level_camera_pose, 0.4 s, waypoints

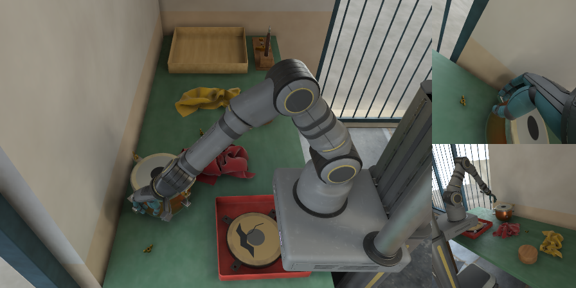R -187 773 478, 2 100 3, -96 1 29, 21, tips 13 23 104, 18 57 105, 3 56 105. Base. Camera 945, 0 73 69, 100 0 0
R453693370502600503404501529021t500500500i500500500m500500500 B500500500

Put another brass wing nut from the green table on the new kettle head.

R447725361500600500436500577021
